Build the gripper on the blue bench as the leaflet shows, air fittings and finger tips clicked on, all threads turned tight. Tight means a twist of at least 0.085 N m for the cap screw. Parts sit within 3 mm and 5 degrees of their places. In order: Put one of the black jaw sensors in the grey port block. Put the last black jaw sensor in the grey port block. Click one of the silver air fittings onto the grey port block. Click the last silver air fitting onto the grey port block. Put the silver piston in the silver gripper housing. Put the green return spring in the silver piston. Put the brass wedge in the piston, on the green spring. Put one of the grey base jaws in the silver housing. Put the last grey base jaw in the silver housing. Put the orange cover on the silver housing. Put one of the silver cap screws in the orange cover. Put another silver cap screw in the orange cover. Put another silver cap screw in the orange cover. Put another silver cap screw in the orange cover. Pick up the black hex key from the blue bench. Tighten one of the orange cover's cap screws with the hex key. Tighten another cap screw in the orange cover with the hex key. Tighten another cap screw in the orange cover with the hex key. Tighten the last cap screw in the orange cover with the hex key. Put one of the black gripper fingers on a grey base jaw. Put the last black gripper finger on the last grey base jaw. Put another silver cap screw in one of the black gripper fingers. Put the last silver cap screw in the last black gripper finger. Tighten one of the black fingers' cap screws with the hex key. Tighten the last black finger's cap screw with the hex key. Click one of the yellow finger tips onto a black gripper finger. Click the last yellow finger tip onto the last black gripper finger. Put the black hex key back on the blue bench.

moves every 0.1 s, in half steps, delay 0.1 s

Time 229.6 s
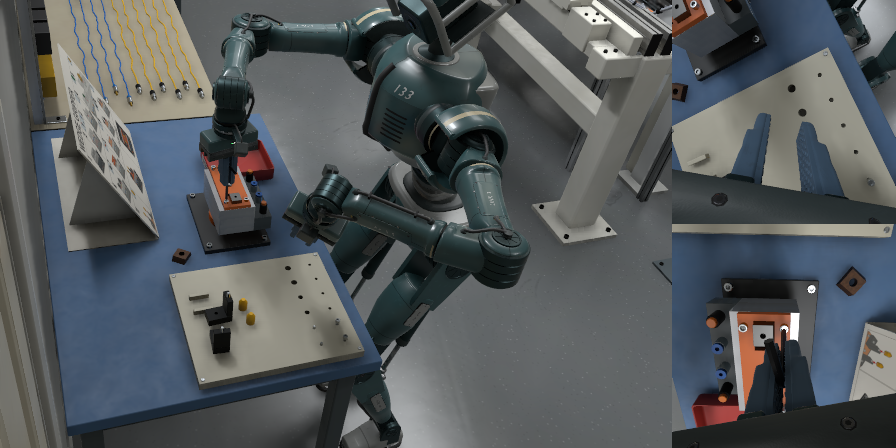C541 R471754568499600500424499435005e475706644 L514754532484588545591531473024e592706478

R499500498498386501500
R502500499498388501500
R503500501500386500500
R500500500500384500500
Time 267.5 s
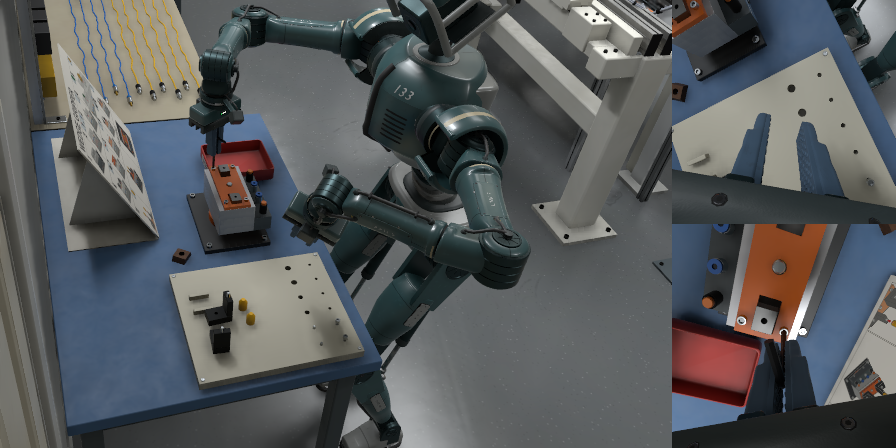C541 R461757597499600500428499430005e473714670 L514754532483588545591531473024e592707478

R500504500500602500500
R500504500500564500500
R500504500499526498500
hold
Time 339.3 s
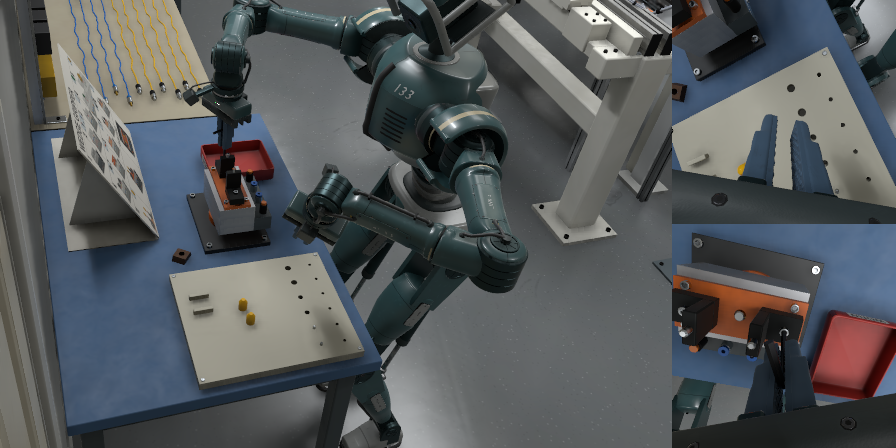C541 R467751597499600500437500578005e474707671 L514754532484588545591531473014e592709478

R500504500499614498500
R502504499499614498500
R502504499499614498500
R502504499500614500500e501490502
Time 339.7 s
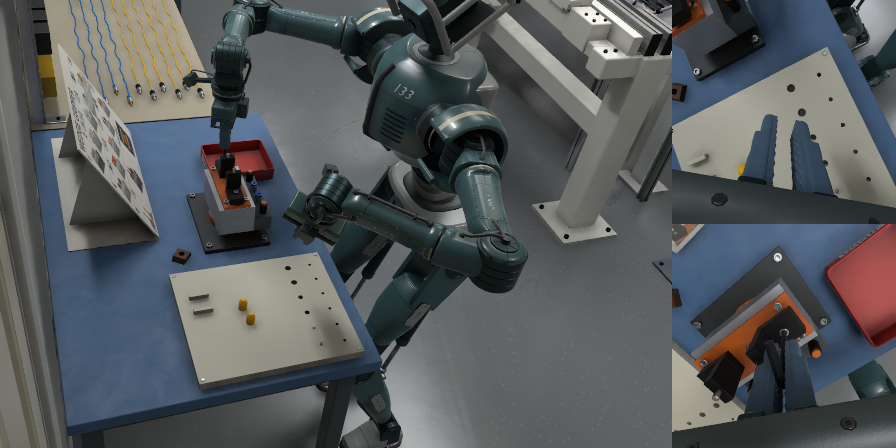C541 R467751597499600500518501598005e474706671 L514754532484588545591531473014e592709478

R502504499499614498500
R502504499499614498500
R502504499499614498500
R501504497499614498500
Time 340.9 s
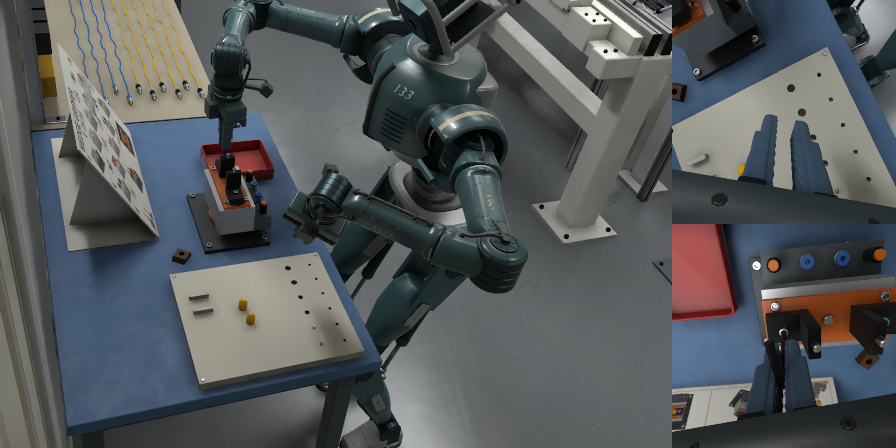C541 R467751596499600500537501407005e474703671 L514754532484588545591531473014e592709478

R499504498500612500500
R500504500500612500500
R500504500498614501500
R500504500500614500500
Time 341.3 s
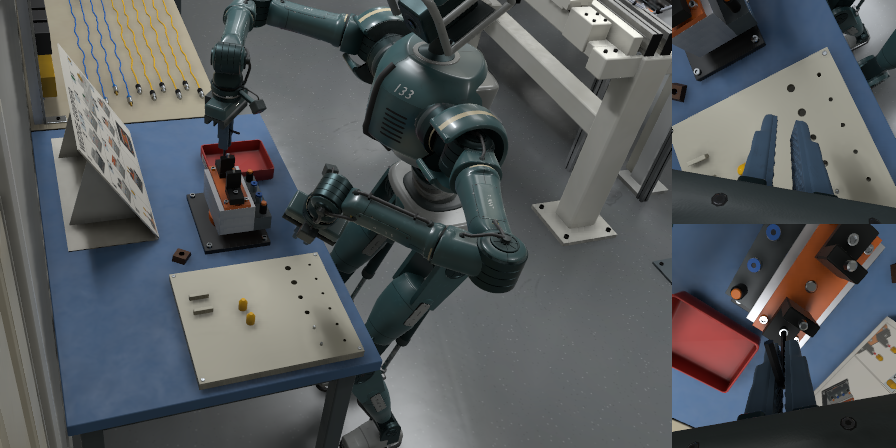C541 R467751596499600500454500411005e474702671 L514754532484588545591531473014e592709478

R500504500499614498500
R500504500499606498500
R502504499500566500500
hold
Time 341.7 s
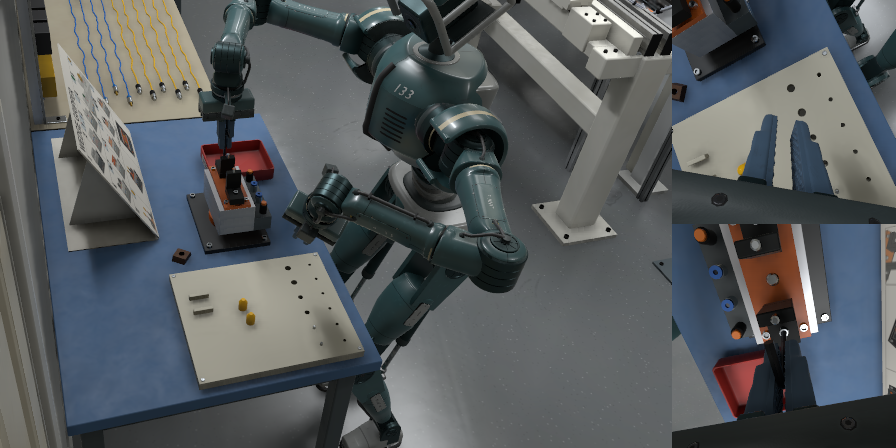C541 R467751597499600499404499471005e474701672 L514754532484588545591531473014e592709478

hold
hold
R500492500499482498500
R500484500499458498500
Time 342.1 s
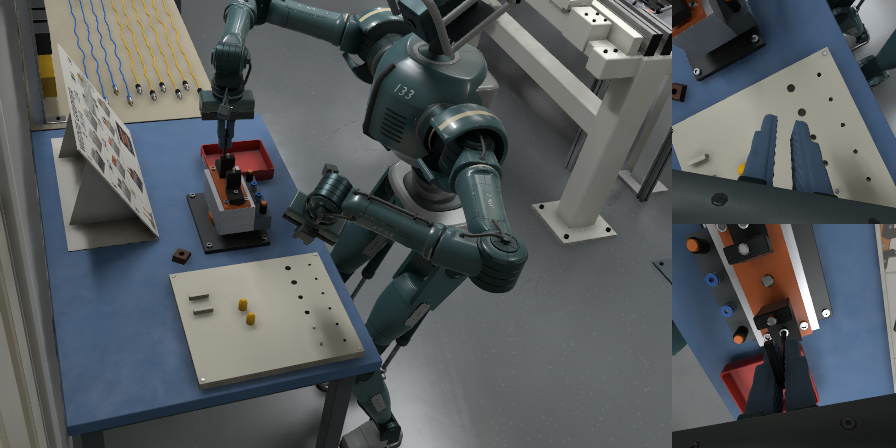C541 R467751597499600500404499473005e474700672 L514754532484588545591531473014e592709478

R500486500500428500500e501492497
R500494500501400502500e500498496
R499498498500388500500
R499500498500388500500
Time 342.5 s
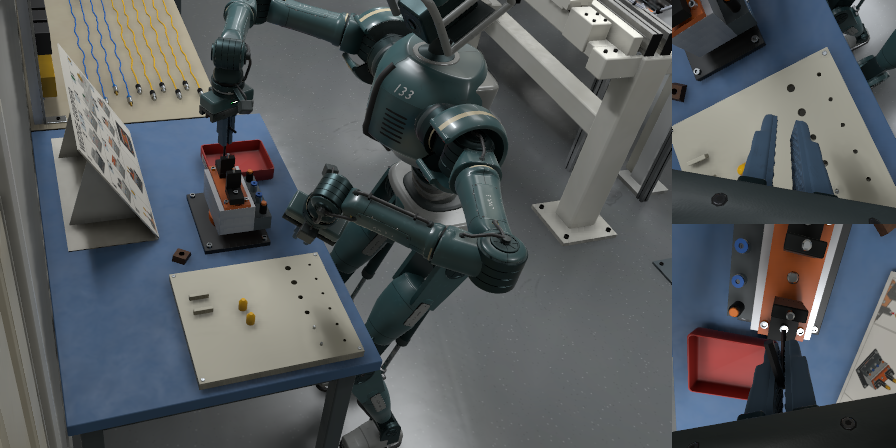C541 R467749596499600500437499422005e474700672 L514754532484588545591531473014e592709478

R500500500498386501500
R502500499498386501500
R500500500500386500500
R500500500500386500500e500500500
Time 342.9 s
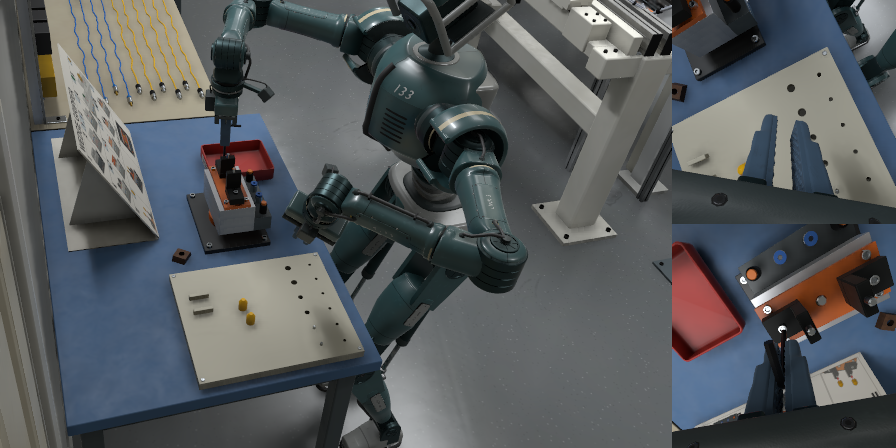C541 R467749596499600499518500402005e474702671 L514754532484588545591531473014e592709478

R500500500500386500500
R500500500500384500500
R500500500500386500500
R500500500498386501500
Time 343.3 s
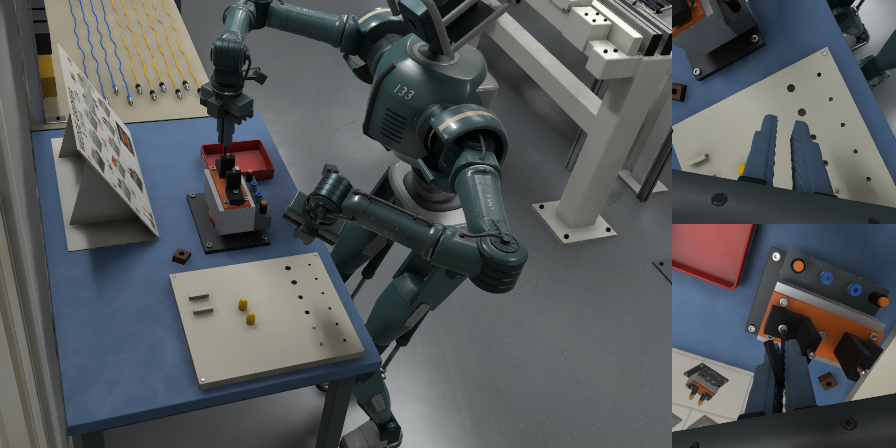C541 R467749596500600500587500451005e474703671 L514754532484588545591531473014e592709478

R501502502498386501500
R501500502500386500500
R500500500500386500500
R500500500500388500500e500500500
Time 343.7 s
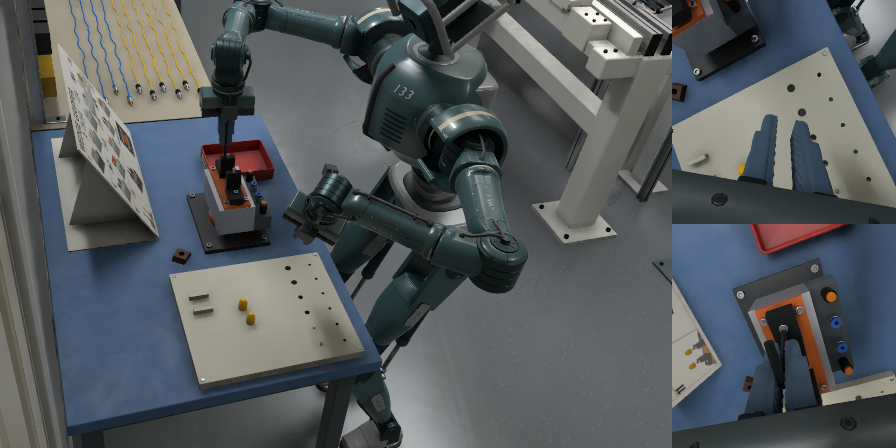C541 R467749596499600500594501535005e474705671 L514754532484588545591531473014e592709478

R500500500500386500500
R500500500500386500500
R500500500500386500500
R500500500500384500500
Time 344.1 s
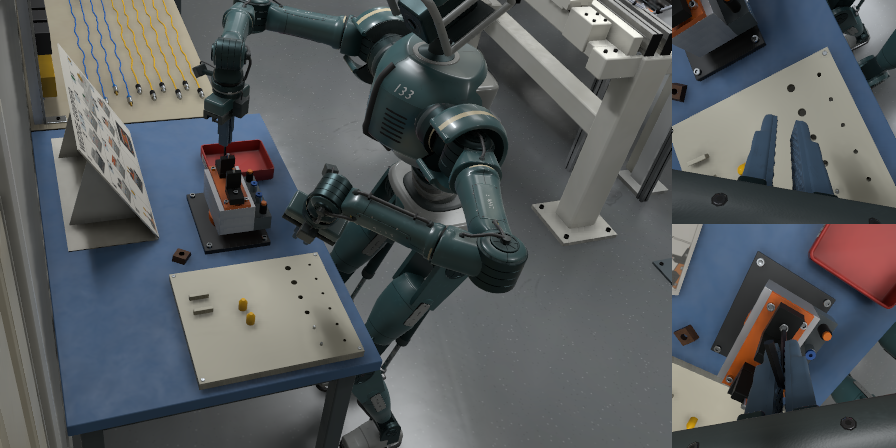C541 R467749596499600500534500594005e474705671 L514754532484588545591531473014e592709478

R500500500500386500500
R498500501500386500500e500500500
R498500501500386500500
R500500500498394501500
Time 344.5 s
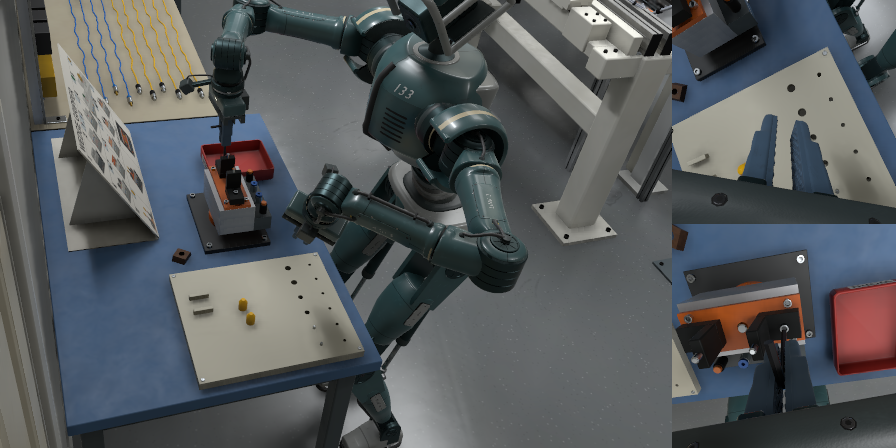C541 R467749597500600500449500586005e473707671 L513754532484588545591531473014e592709478

R500500500500434500500
R500500500500476500500
hold
hold
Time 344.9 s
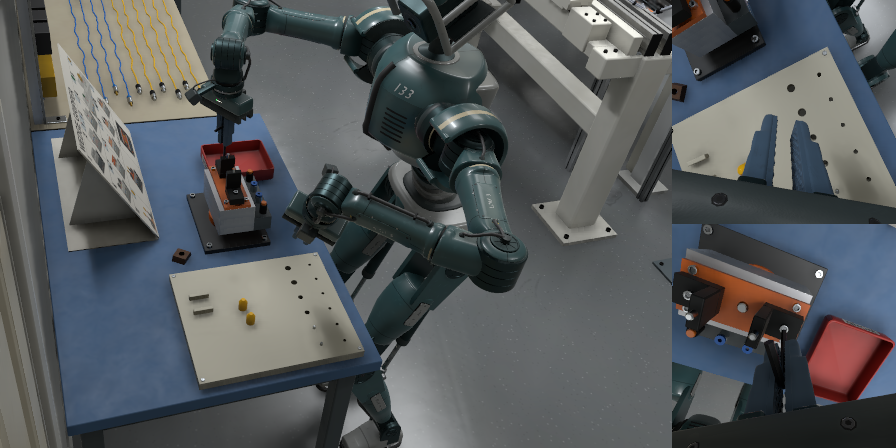C541 R467749596499600500419500559005e473707671 L514754532484588545591531473014e592708478

R500504500
R500508500
R500512500
R500514500500508500500
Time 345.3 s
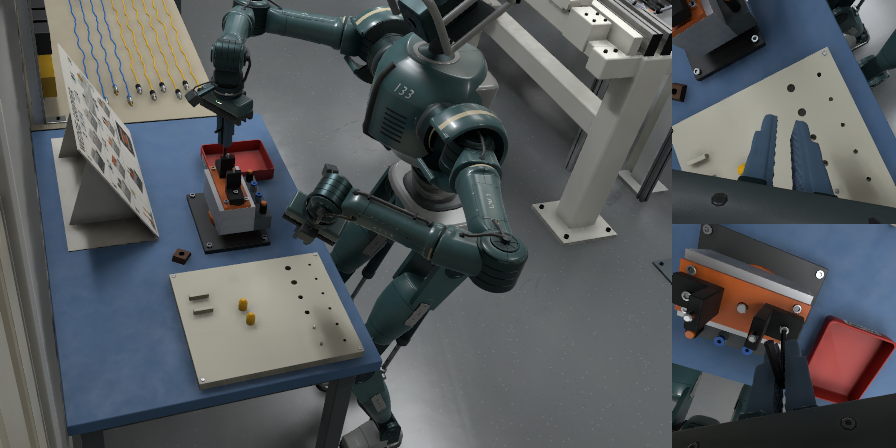C541 R467750596499600499419500559005e473707671 L514754532484588545591531473014e592708478

R500510500500546500500
R500504500500588500500
R500504500500606500500
R500504500500608500500
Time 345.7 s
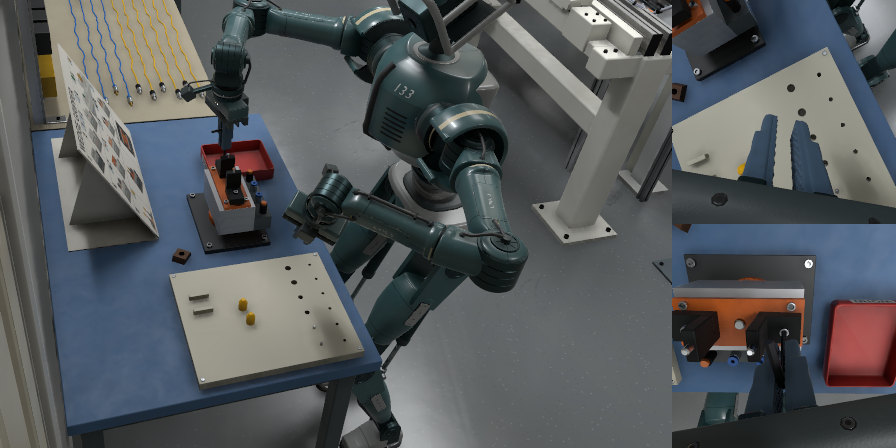C541 R467751597499600499453500588005e473708671 L514754532484588545591531473014e592708478

R500504500500608500500e501490502
R500504500500610500500
R500504500499610498500
R500504500499612498500
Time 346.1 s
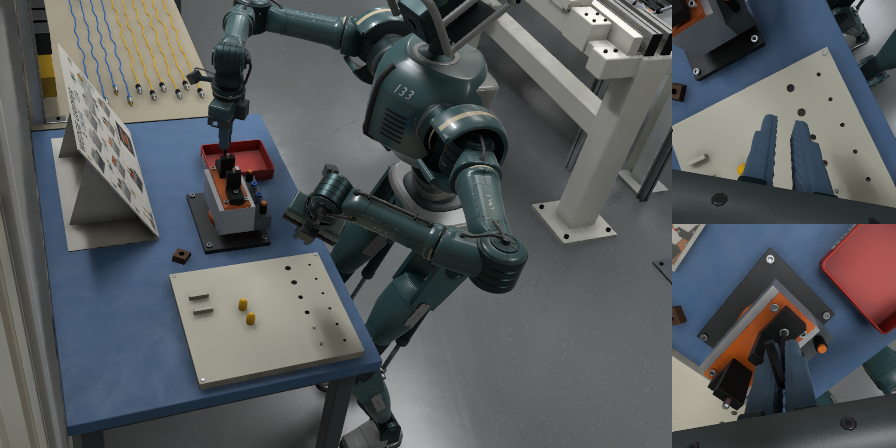C541 R467751597499600500533501594005e474707671 L514754532484588545591531473014e592709478

R502504499500610500500
R502504499500610500500
R502504499500610500500
R501504497499610498500
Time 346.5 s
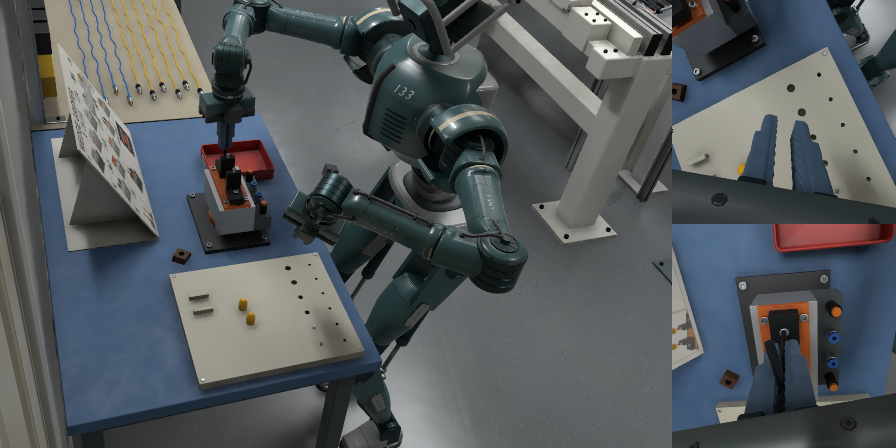C541 R467752597499600500592501539005e474706671 L514754532484588545591531473014e592709478

R501504497499610498500
R501504497499610498500
R501504497500610500500
R501504497500610500500
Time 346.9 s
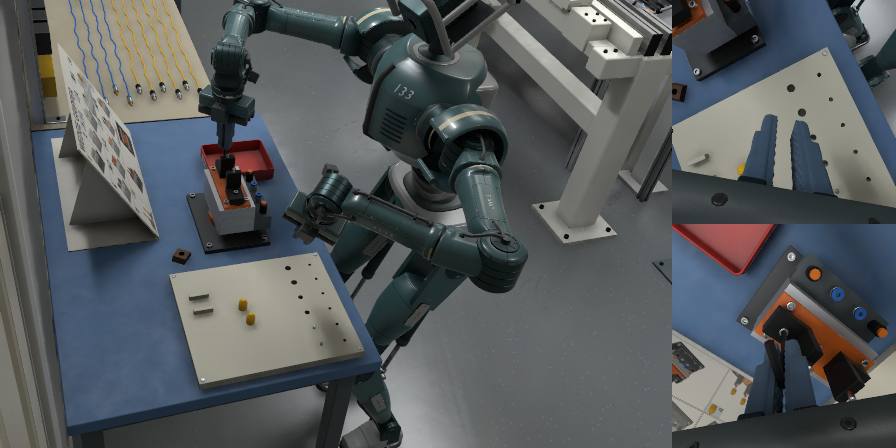C541 R467752597499600500591501459005e474706671 L514754532484588545591531473014e592709478

R499504498500610500500
R499504498497610499500e501490502
R499504498498610501500
R499504498500610500500
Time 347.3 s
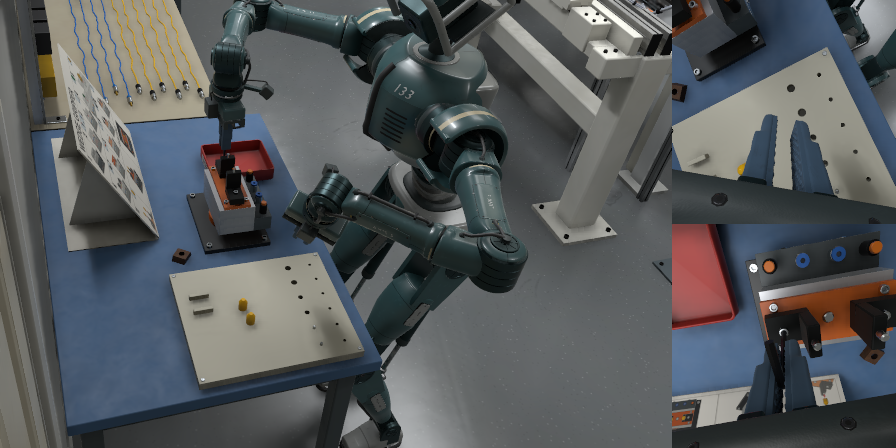C541 R467752597499600500531500405005e474705671 L514754532484588545591531473014e592709478

R499504498500610500500
R499504498500610500500
R499504498500610500500
R499504498500610500500
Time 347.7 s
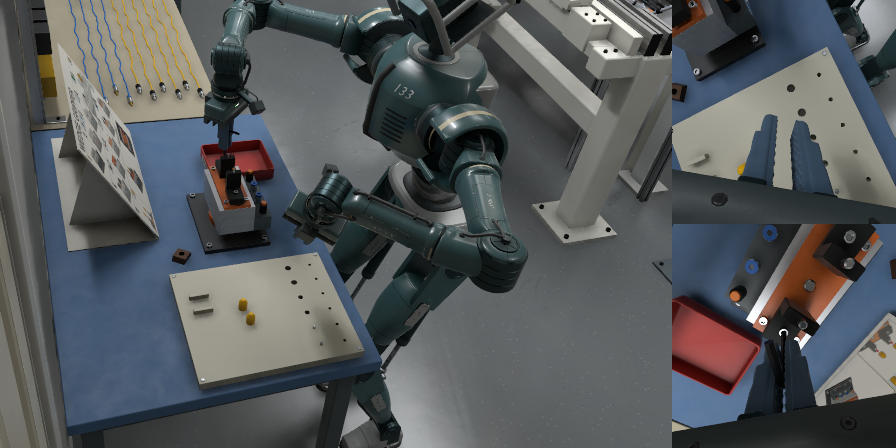C541 R467752596499600500450500413005e474703671 L514754532484588545591531473014e592709478

R500504500498612501500
R500504500498602501500
R499504498499564498500
hold
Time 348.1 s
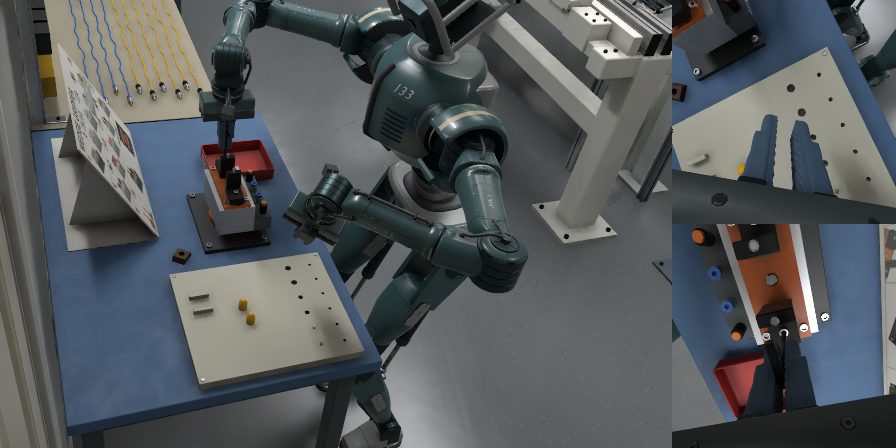C541 R467752597499600499404499472005e474703672 L514754532484588545591531473014e592709478

R499504498500504500500
hold
R500502500500496500500
R500492500500480500500
R500484500500460500500
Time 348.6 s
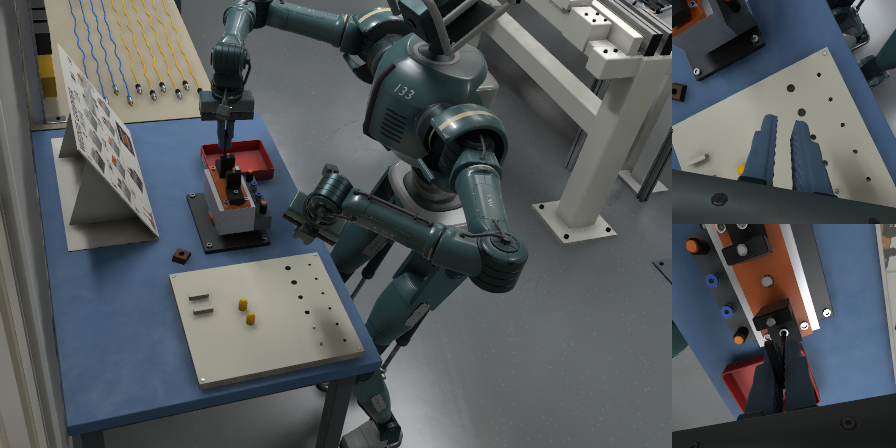C541 R467752596499600500403499475005e474703671 L514754532484588545591531473014e592709478

R499486498500428500500
R500494500500400500500
R500500500500390500500
R500500500498386501500
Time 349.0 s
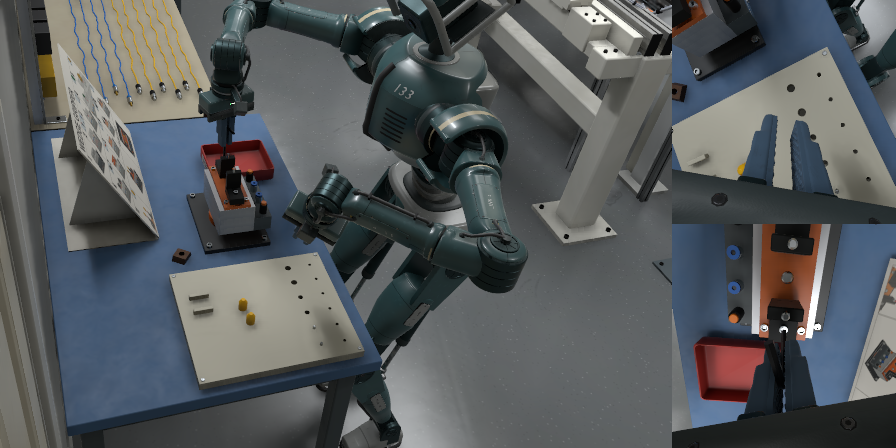C541 R467749596500600500428500430005e474703671 L514754532484588545591531473014e592709478

R500500500498386501500e500500500
R500500500500388500500
R500500500500386500500
R500500500500386500500
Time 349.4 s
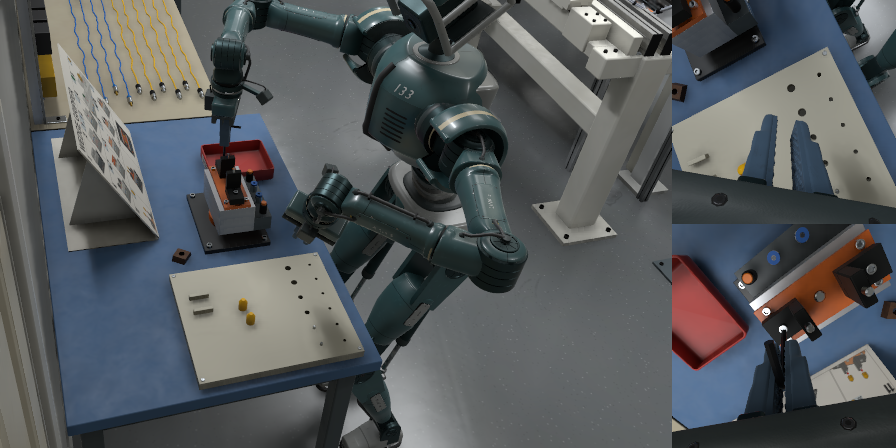C541 R467749596499600500507500400005e474703671 L514754532484588545591531473014e592709478

R500500500500386500500
R502500499498384501500
R502500499498386501500
R501500502500386500500
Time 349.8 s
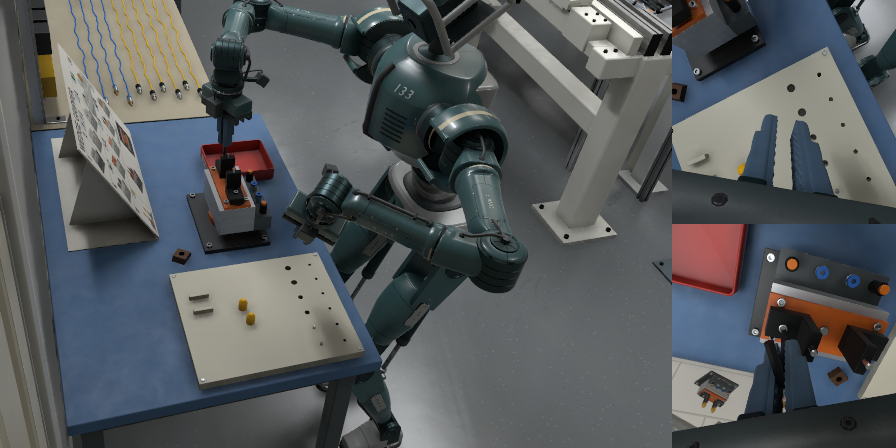C541 R467749596499600500581500442005e474705671 L514754532484588545591531473014e592709478

R500500500500386500500
R500500500500386500500e500500500
R500500500500388500500
R498500501500386500500
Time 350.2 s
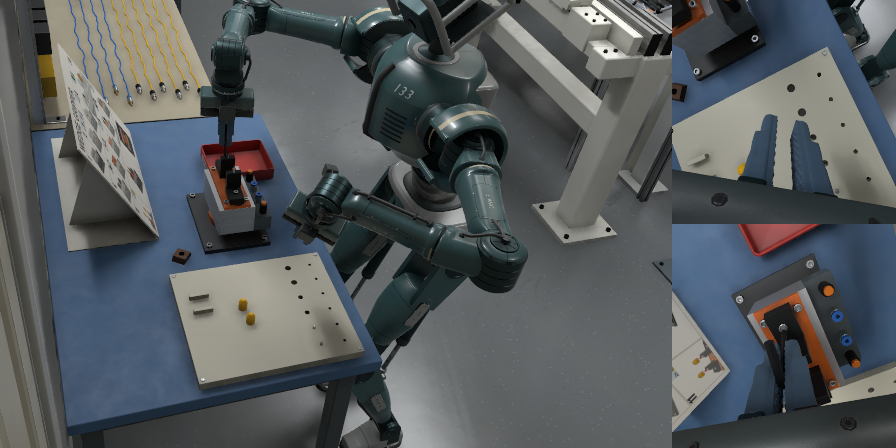C541 R467749596500600500597501524005e474706671 L514754532484588545591531473014e592709478

R498500501500386500500
R500500500500384500500
R500500500500386500500
R500500500500386500500
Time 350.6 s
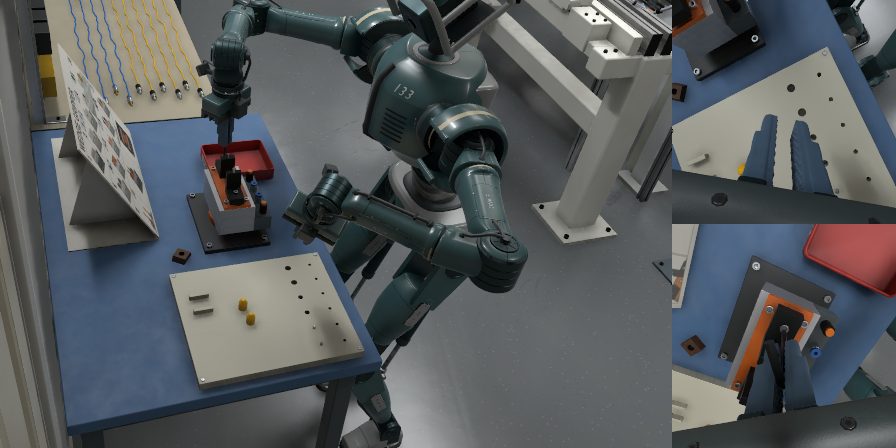C541 R467749596499600500544500590005e473707671 L514754532484588545591531473014e592709478

R500500500500384500500e500500500
R500500500500386500500
R500500500500386500500
R500500500500394500500
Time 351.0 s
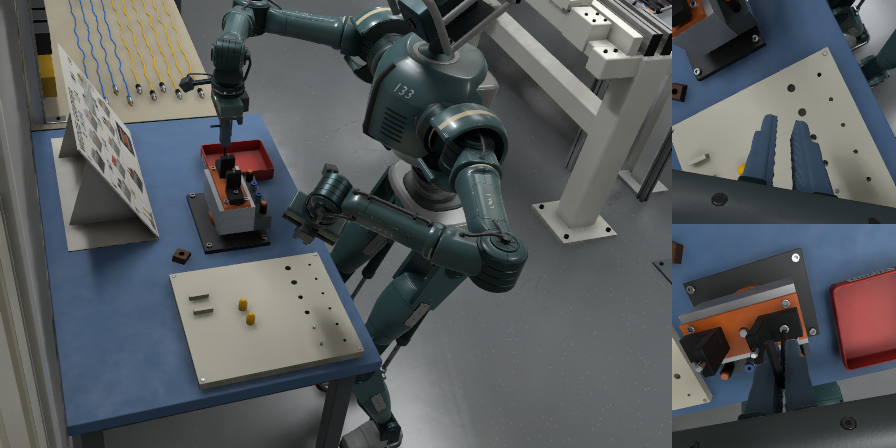C541 R467749596499600500459500591005e473707670 L513754532484588545591531473014e592708478

R500500500500434500500
R500500500500478500500
hold
hold
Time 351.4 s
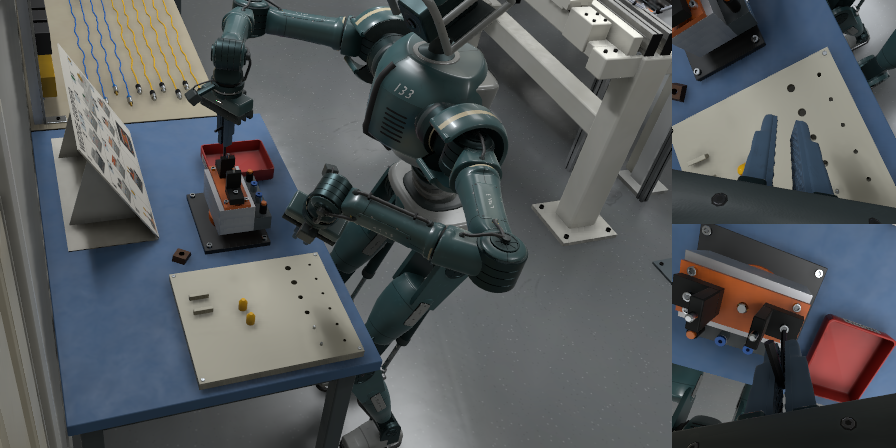C541 R467749596499600500420500560005e473708670 L514754532484588545591531473014e592708478

R498504501
R498508501
R500512500
R500514500498508501500
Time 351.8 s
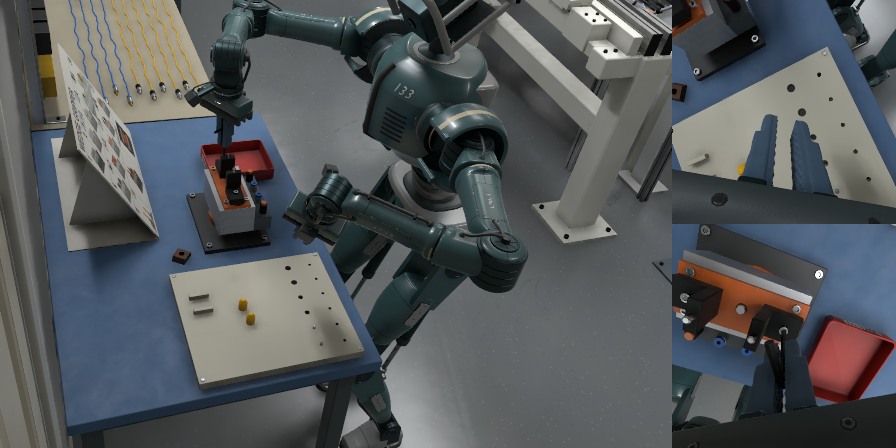C541 R467750596499600500420499560005e473709670 L514754532484588545591531473014e592708478

R500510500500546500500
R500508500500586500500
R500504500500606500500
R500504500500610500500e501492502
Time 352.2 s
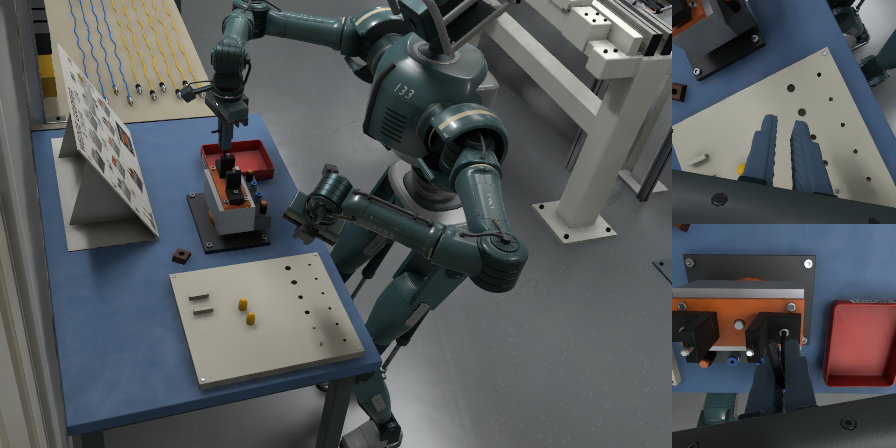C541 R467752597499600500453500588005e473709671 L514754532484588545591531473014e592708478

R500504500500610500500
R500504500500608500500
R500504500500610500500
R500504500500610500500
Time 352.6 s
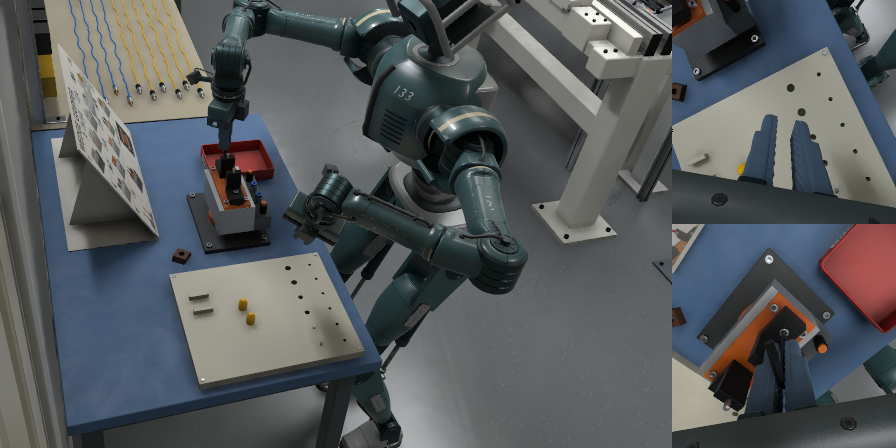C541 R467752597499600500533500594005e473708671 L514754532484588545591531473014e592709478

R502504499500610500500
R502504499500608500500
R502504499499610498500
R500504500499608498500
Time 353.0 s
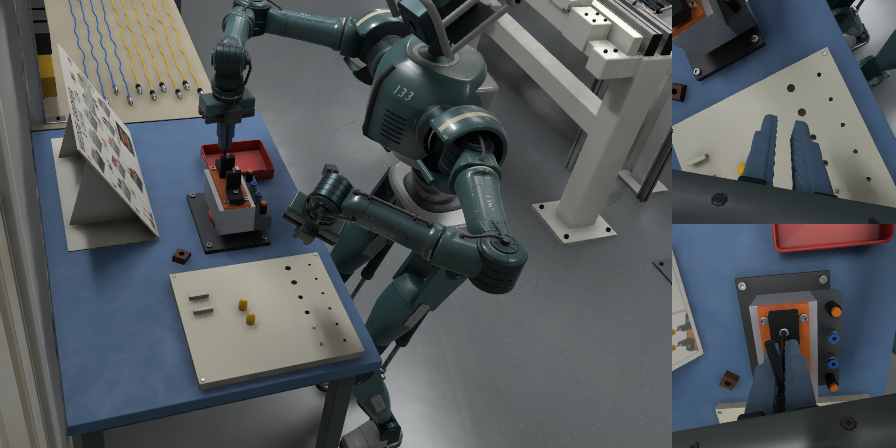C541 R467752597499600500592501539005e473708671 L514754532484588545591531473014e592709478

R501504497500610500500
R501504497500610500500
R499504498500610500500
R499504498498608501500
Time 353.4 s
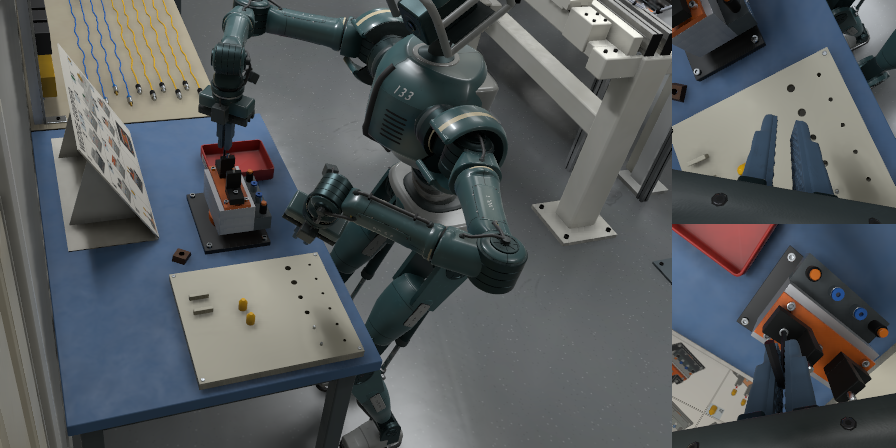C541 R467752597499600501591501458005e473707671 L514754532484588545591531473014e592709478

R499504498498610501500
R499504498498610501500
R499504498500610500500
R499504498500610500500
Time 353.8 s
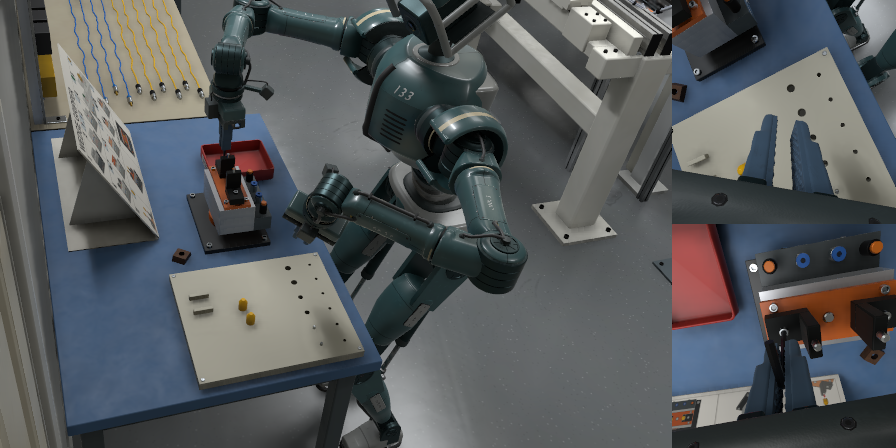C541 R467752596499600500530500405005e474707671 L514754532484588545591531473014e592709478

R499504498500608500500
R499504498498608501500
R499504498498612501500
R497504499499610498500e501490506
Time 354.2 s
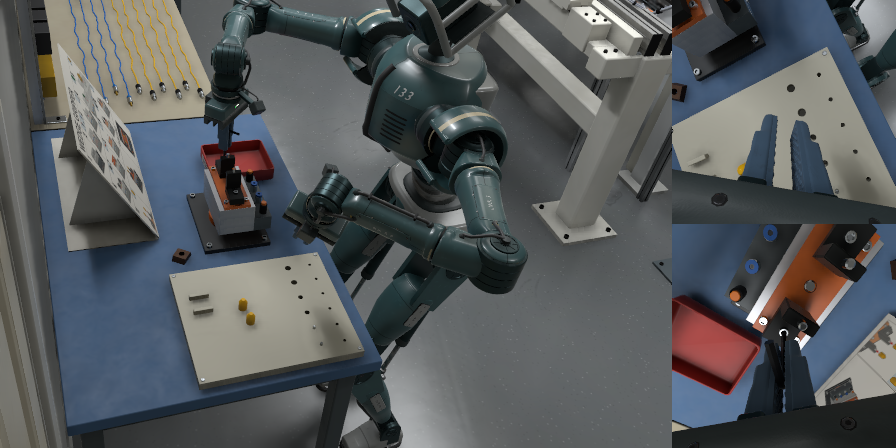C541 R467752596499600500451499413005e474706671 L514754532484588545591531473014e592709478

R497504499499610498500
R499504498500602500500
R500504500501564502500
R500504500500522500500
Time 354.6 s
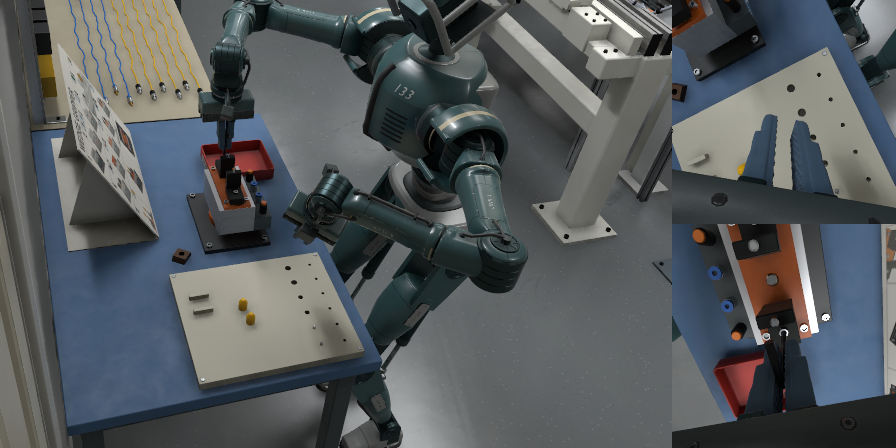C541 R467752596499600500404499471005e474705671 L514754532484588545591531473014e592709478

hold
hold
R499492498500482500500
R500484500500458500500
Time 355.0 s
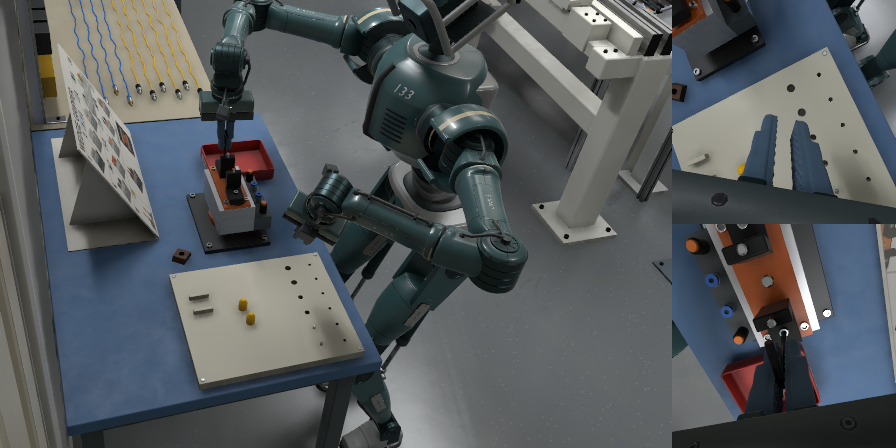C541 R467752596500600500404499474005e474705671 L514754532484588545591531473014e592709478

R500484500498426501500
R500494500498400501500
R500500500500388500500
R500500500501384502500
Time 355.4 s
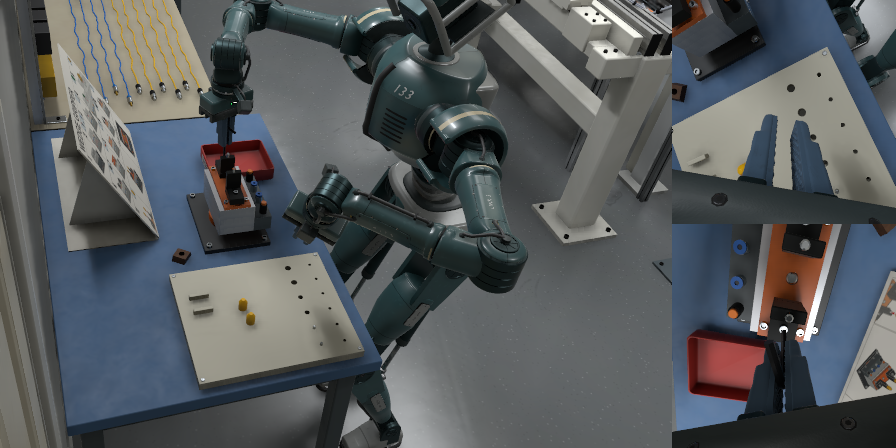C541 R467750596500600499437499423005e474704671 L514754532484588545591531473014e592709478

R500500500501386502500
R502500499500386500500
R500500500500386500500
R500500500500386500500
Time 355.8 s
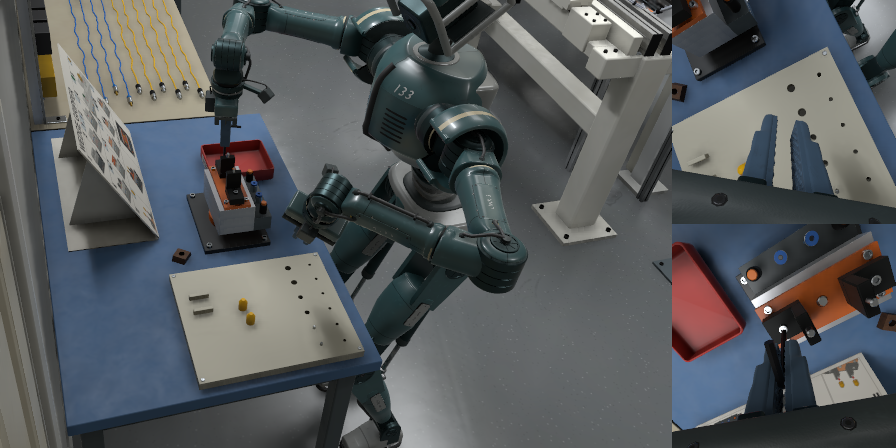C541 R467749596499600500518500402005e474706671 L514754532484588545591531473014e592709478

R500500500500386500500
R500500500500384500500
R500500500500386500500
R502500499500386500500e500500500
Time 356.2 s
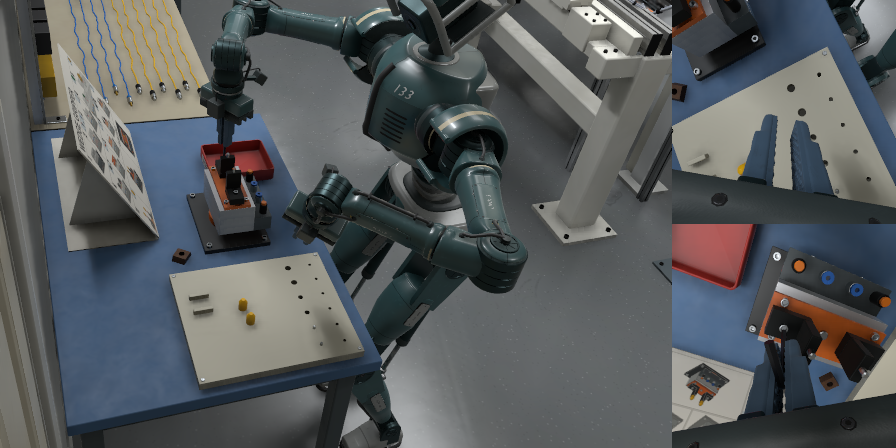C541 R467749596499600500587501451005e473707670 L514754532484588545591531473014e592709478

R502500499500386500500
R500500500500386500500
R500500500499386498500
R501500502500386500500
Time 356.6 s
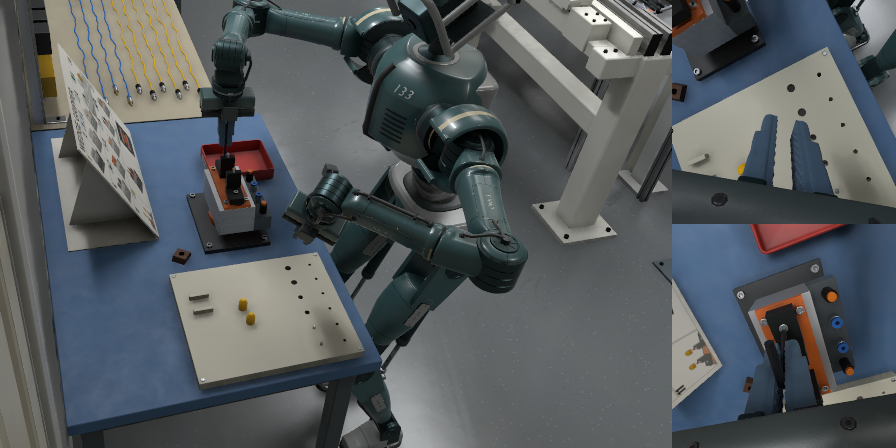C541 R467749596499600500594501535005e473707670 L514754532484588545591531473014e592709478

R499500503500386500500
R498500501500386500500e500498500
R498500501500386500500
R500500500500386500500
